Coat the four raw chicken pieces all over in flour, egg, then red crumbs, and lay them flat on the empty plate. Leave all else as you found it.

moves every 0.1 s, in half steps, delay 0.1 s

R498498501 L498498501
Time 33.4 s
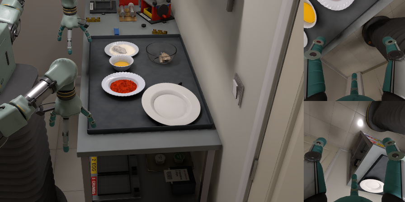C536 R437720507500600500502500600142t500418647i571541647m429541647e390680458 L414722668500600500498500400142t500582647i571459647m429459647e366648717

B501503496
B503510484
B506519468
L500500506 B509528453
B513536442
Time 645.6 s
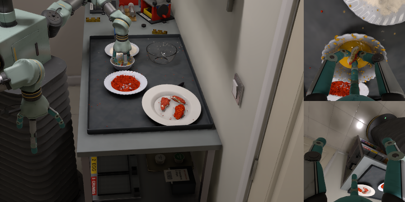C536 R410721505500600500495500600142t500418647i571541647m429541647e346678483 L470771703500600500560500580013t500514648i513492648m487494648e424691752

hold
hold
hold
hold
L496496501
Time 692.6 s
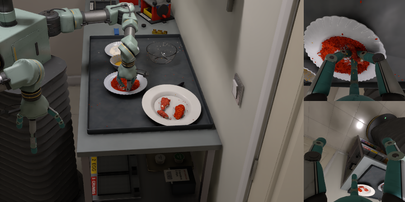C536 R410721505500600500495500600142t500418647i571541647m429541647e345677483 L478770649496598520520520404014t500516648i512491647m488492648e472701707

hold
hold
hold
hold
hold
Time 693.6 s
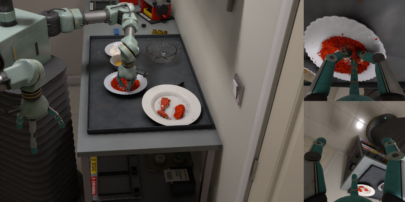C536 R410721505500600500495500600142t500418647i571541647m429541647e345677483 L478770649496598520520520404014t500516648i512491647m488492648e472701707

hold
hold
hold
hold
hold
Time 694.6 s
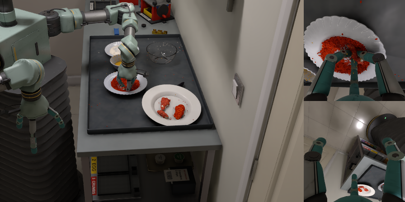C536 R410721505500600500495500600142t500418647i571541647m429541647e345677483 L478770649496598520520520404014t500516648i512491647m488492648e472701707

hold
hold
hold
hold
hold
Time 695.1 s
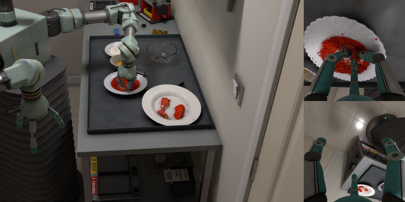C536 R410721505500600500495500600142t500418647i571541647m429541647e345677483 L478770649496598520520520404014t500516648i512491647m488492648e472701707

hold
hold
hold
hold
hold
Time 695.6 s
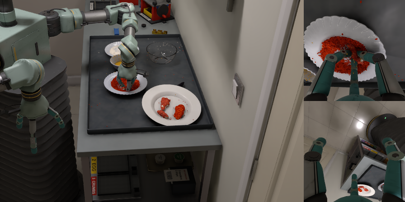C536 R410721505500600500495500600142t500418647i571541647m429541647e345677483 L478770649496598520520520404014t500516648i512491647m488492648e472701707

hold
hold
hold
hold
hold
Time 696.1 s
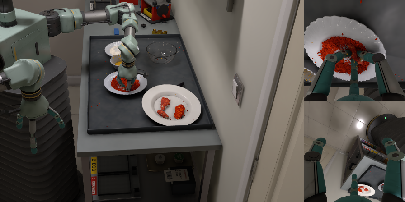C536 R410721505500600500495500600142t500418647i571541647m429541647e345677483 L478770649496598520520520404014t500516648i512491647m488492648e472701707

hold
hold
hold
hold
hold
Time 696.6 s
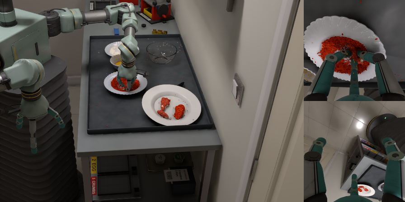C536 R410721505500600500495500600142t500418647i571541647m429541647e345677483 L478770649496598520520520404014t500516648i512491647m488492648e472701707

hold
hold
hold
hold
hold
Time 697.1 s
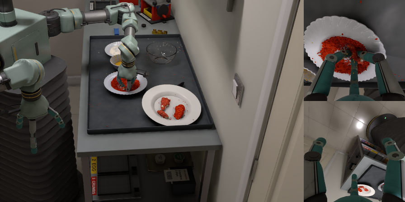C536 R410721505500600500495500600142t500418647i571541647m429541647e345677483 L478770649496598520520520404014t500516648i512491647m488492648e472701707

hold
hold
hold
hold
hold
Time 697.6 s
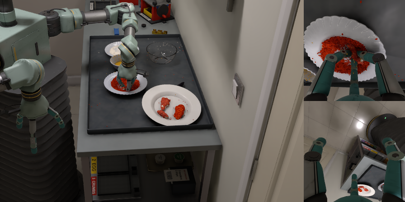C536 R410721505500600500495500600142t500418647i571541647m429541647e345677483 L478770649496598520520520404014t500516648i512491647m488492648e472701707

hold
hold
hold
hold
hold
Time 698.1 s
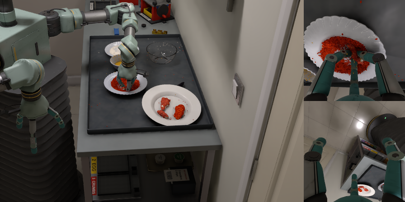C536 R410721505500600500495500600142t500418647i571541647m429541647e345677483 L478770649496598520520520404014t500516648i512491647m488492648e472701707

hold
hold
hold
hold
hold
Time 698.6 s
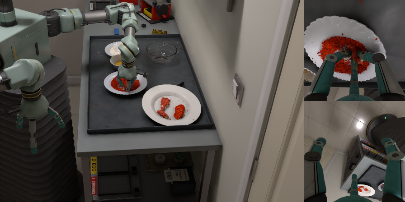C536 R410721505500600500495500600142t500418647i571541647m429541647e345677483 L478770649496598520520520404014t500516648i512491647m488492648e472701707

hold
L499492503
L497482505
L496460508
L496440514
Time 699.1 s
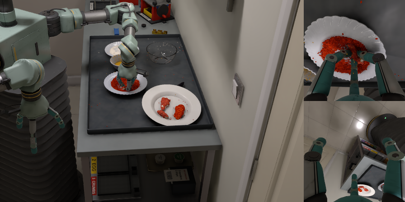C536 R410721505500600500495500600142t500418647i571541647m429541647e345677483 L478770650496598520520521404014t500516648i512491647m488492648e472701707

L492424534499502496500
L489420561495504491500
L484438596491508486500
L481462625488510483500
L478484642487512481500
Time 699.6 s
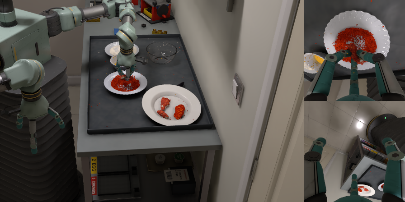C536 R410721505500600500495500600142t500418647i571541647m429541647e345677483 L477757658500598518519517403014t500516648i512491647m488492648e466694717

L476494649487512481500
L477498651487514481500
L476498649487514481500
L477498639487512481500e316546598
L479502621490510482500
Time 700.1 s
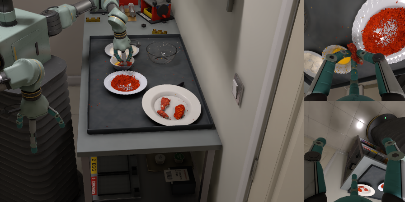C536 R410721505500600500495500600142t500418647i571541647m429541647e345677483 L473755687514599507512506401014t500516648i512491647m488492648e436698746

L484518585494508487500
L490538552
L495556523499502496500
L498566507
L498558501
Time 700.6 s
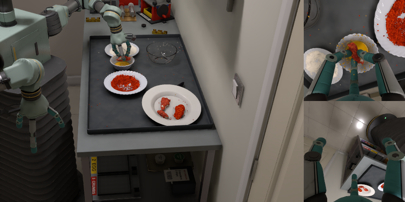C536 R410720505500600500495500600142t500418647i571541647m429541647e346677483 L471760703522598502507500400014t500516648i512491647m488492648e413704756

L496544501
L496530501
L496522501
L498516501
hold
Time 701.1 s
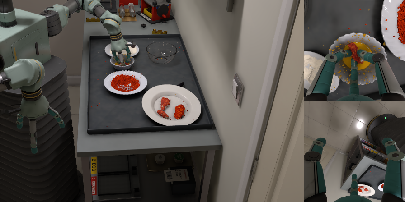C536 R410721505500600500495500600142t500418647i571541647m429541647e346677483 L471770704522597501507500400014t500516648i512491647m488492648e413704756

L502504499
L504502501
L505500503
L505498503
L503494503
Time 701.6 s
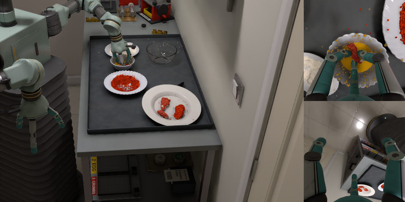C536 R410721505500600500495500600142t500418647i571541647m429541647e346677483 L472771704523597501507500400014t500516648i512491647m488492647e413704756

L501486502e500508500
L499468503
L498448501
L499426492
L499416479501500502500
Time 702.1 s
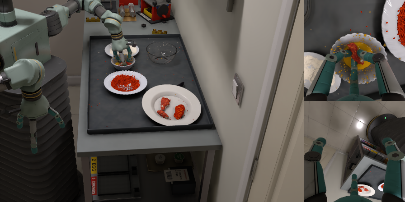C536 R411721505500600500495500600142t500418647i571541647m429541647e346677483 L473767704523597501507500400014t500516648i512491647m488492647e413705756

L502428449500502506500
L505452414499504511500
L509476381499504515500
L511488363499504517500
L510496355500504519500
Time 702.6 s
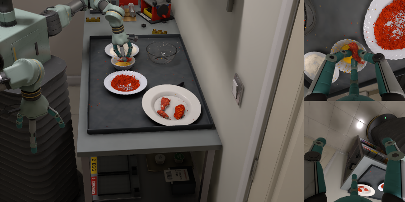C536 R410721505500600500495500600142t500418647i571541647m429541647e346677483 L473755693518598501505500400014t500516648i512491647m488492647e426701752

L509498351500504519500
L507500352500504519500e641464385
L507504358498504518500
L506522380498504513500
L504544410497502511500
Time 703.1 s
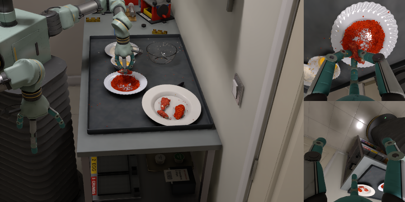C536 R411721505500600500495500600142t500418647i571541647m429541647e345677483 L475755663505600501503501400014t500516648i512491647m488492647e455694731

L501566447
L500574475
L499568492
L498552501
L498530501
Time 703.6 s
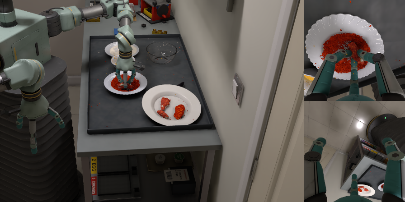C536 R410721505500600500495500600142t500418647i571541647m429541647e345677483 L476767651500600500502500400014t500516648i512491647m488492647e465697720

hold
hold
hold
hold
L497500503502504499500
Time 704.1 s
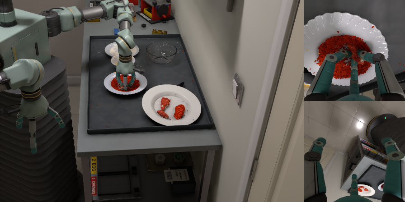C536 R410721505500600500495500600142t500418647i571541647m429541647e345677483 L476771651500600500502500400014t500516648i512491647m488492647e465699720

L492500501504516494500
L487498498506532487500
L477496495510556480500
L469496496513578475500
L465496501513592475500
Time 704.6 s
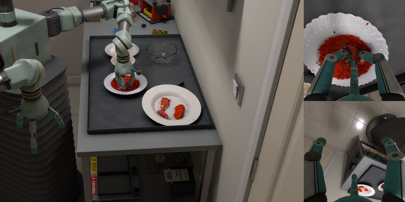C536 R410721505500600500495500600142t500418647i571541647m429541647e345677483 L475771651506600502488503401014t500516648i512491647m488492647e466698718

L465496510508598480500
L471496514504586486500
L477496514501568491500e480492523
L486496509501542496500e488494515
Le496490508
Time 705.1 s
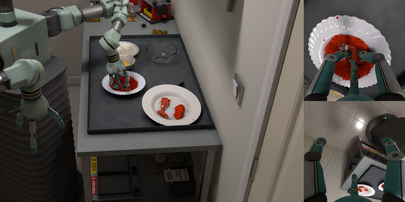C536 R410721505500600500495500600142t500418647i571541647m429541647e345677483 L469770652520598499435513425014t500516648i512491647m488492647e464697721

hold
L498498501500502500500
hold
hold
hold
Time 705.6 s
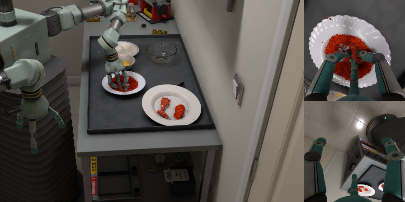C536 R410721505500600500495500600142t500418647i571541647m429541647e345677483 L469770652521598497428513432014t500516648i512491647m488492647e463695722

hold
hold
hold
hold
hold
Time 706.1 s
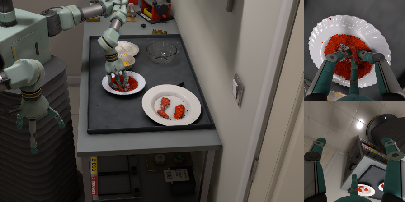C536 R410721505500600500495500600142t500418647i571541647m429541647e345677483 L469770652521598497428513432014t500516648i512491647m488492647e463695722

hold
hold
hold
hold
hold
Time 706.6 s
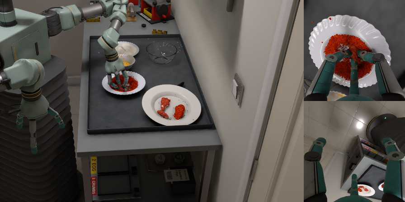C536 R410721505500600500495500600142t500418647i571541647m429541647e345677483 L469770652521598497428513432014t500516648i512491647m488492647e463695722

hold
hold
hold
hold
hold
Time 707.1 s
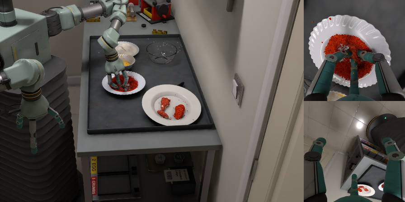C536 R410721505500600500495500600142t500418647i571541647m429541647e345677483 L469770652521598497428513432014t500516648i512491647m488492647e463695722

hold
hold
hold
hold
hold
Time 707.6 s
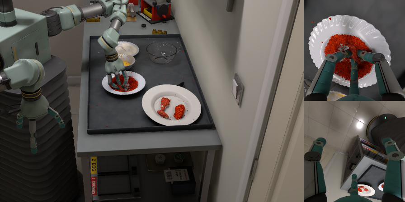C536 R410721505500600500495500600142t500418647i571541647m429541647e345677483 L469770652521598497428513432014t500516648i512491647m488492647e463695722

hold
hold
hold
hold
hold
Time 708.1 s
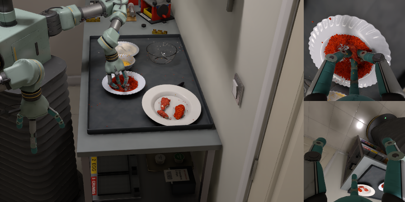C536 R410721505500600500495500600142t500418647i571541647m429541647e345677483 L469770652521598497428513432014t500516648i512491647m488492647e463695722

hold
hold
hold
hold
hold
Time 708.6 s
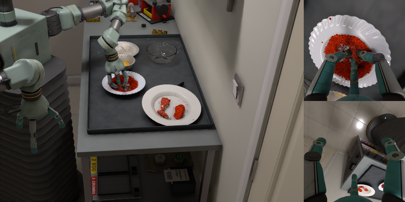C536 R410721505500600500495500600142t500418647i571541647m429541647e345677483 L469770652521598497428513432014t500516648i512491647m488492647e463695722

hold
hold
hold
hold
hold
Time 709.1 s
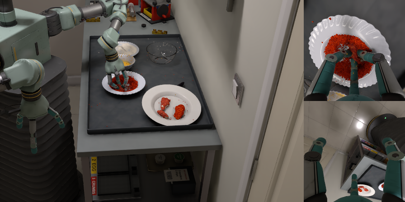C536 R410721505500600500495500600142t500418647i571541647m429541647e345677483 L469770652521598497428513432014t500516648i512491647m488492647e463695722

hold
hold
hold
hold
hold
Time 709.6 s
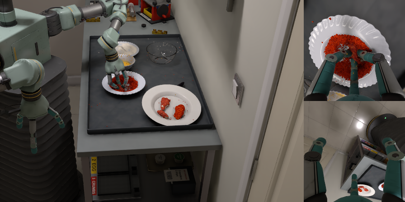C536 R410721505500600500495500600142t500418647i571541647m429541647e345677483 L469770652521598497428513432014t500516648i512491647m488492647e463695722

hold
hold
hold
hold
hold
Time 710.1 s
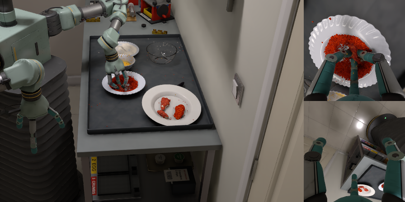C536 R410721505500600500495500600142t500418647i571541647m429541647e345677483 L469770652521598497428513432014t500516648i512491647m488492647e463695722

hold
hold
hold
hold
hold
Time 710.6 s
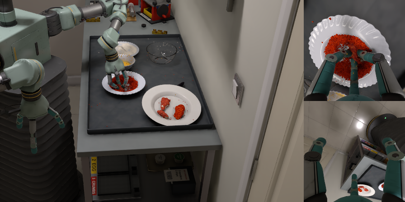C536 R410721505500600500495500600142t500418647i571541647m429541647e345677483 L469770652521598497428513432014t500516648i512491647m488492647e463695722

L499492503
L499486504500502500500
L502480506501510502500
L505476509503524503500
L508480512506548506500
